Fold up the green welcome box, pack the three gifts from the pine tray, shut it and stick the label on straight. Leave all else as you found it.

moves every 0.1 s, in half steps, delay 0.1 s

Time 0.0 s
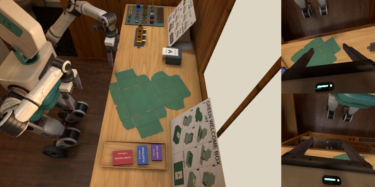C555 R417723398500600500511500599128e383668332 L464710466500600500511500599128e408657515

hold
R500494500 L500494500
R500480500e500482500 L500480500e500482500
R500466500e500464500 L500466500e500464500
R500462500e500458500 L500460500e499458502
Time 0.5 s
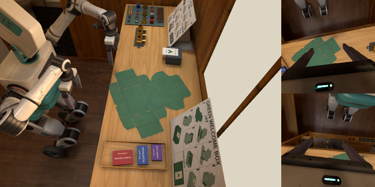C555 R417720398500600500511500599128e383667332 L464707466500600500511500599128e408655514

R500468500e501466498 L500468500e501464503
R500482500e501480498 L500484500e501480503
L500496500
hold
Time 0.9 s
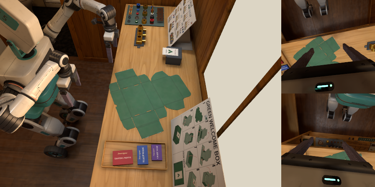C555 R417714398500600500511500599128e383660332 L464702466500600500511500599128e409648515

hold
hold
hold
B506500500
B518500500
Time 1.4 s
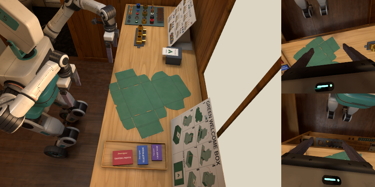C555 R417714398500600500511500599128e383660332 L464701466500600500511500599128e409648515

B534500500
B546500500
B553500500
B554500500
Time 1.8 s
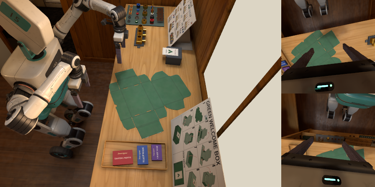C555 R433714396500600500511500599128e396660330 L480701464500600500511500599128e421648513

B548500500
B537500500
B523500500
hold
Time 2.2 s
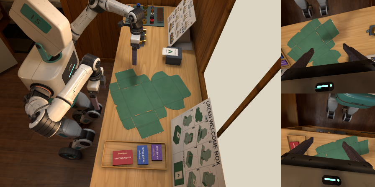C555 R453714394500600500511500599128e417660328 L500702462500600500511500599128e443648511

hold
hold
hold
hold
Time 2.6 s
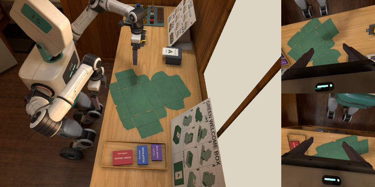C555 R453714394500600500511500599128e419660328 L499701462500600500511500599128e444648511

hold
hold
R518506491500520500495 L495508504500478500496
R540514483502542501487 L492516507500454500490
R559522477502564501500 L486524511498430499500
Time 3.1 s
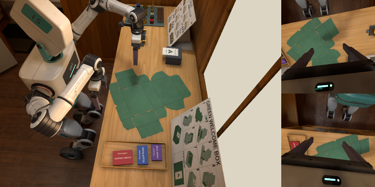C555 R454714393500600500517500599128e419660328 L499702462500600500504500600128e444648511

R572524470502578501479e509502505 L482530513497414501483e485496533
R578526466501584503500e511500510 L481532515497408501500e493506539
R581526465501586503490e516504513 L481534515497406501493e494508538
R578528466502586501500e520506515 L479534514497406501500e492510537
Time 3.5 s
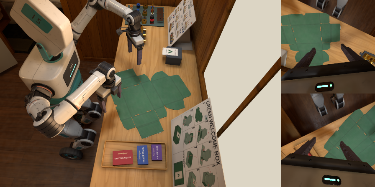C555 R467719388499600502560499580107e422661329 L496707465500600499454501589111e442647518

R578528466500584500492e522506518 L479530514497406501493e496514538
R578526466499584502500e528508524 L481530515496406503500e494512533
R580526467501586503492e531510527 L481534515496406503494e493510530
R580528467501586503500e535512529 L479534514496406503500e494512533
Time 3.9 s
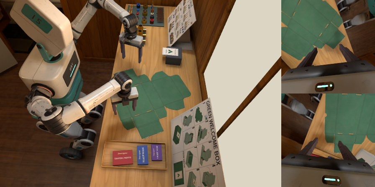C555 R487726379498600503598502519090e427663333 L491716468501600497404502528097e440650526

R580528467499584502491e538516535 L479532514496406503493e493510530
R580528467498584504500e542522542 L481532515496406503500e496514529
R578526466500584504492e546528546 L482532513495408504493e494516529
R576526470501582503500 L482530513495410504500e494518529
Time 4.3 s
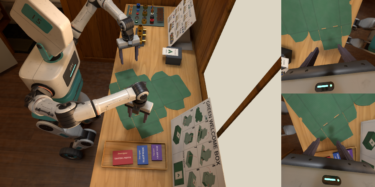C555 R504732372497600505589505455073e436667342 L487723471502600496409500458084e439652533

R574526470499578502495 L482528513496414503493e495516527
R559520477498562504500 L484526514498422504500e495514522
R541512485499542502500 L486524511497432505500e498516521
R531510489499532502500 L486524511497436505494e499516520
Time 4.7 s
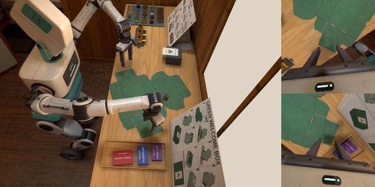C555 R519737365496600507551508414060e447676355 L483729474503600495453496412070e437655538

R519506494498520499500 L483524511495426504500e495516522
R509504500 L484528514495416504496e493520526
L483526511497424505500e494516520
R501500503500500500500 L488522510498440504500e498518517
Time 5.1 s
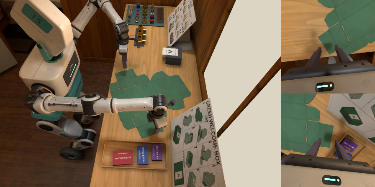C555 R523738363497600507536508407060e451683363 L480735477503600493508493401060e436659544

L493512505499464502500e500516513
L497504501500486500500
R500500500 L500500500
hold
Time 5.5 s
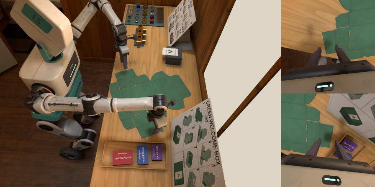C555 R523738364497600507536508407060e451683363 L478738478503600493537492407060e436662546

hold
R499536502 L500536500
R498572504 L499570497e522532505
R498582504 L499580497e526544507
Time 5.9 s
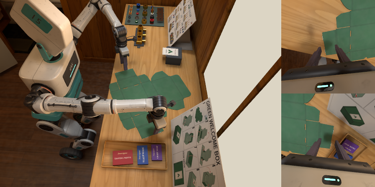C555 R523741364497600507537507407060e451683361 L478741478503600493537492407060e437663546

R497570505 L499570497
R498550504 L498552499
R501534498 L500534500
R501518498 L500518500
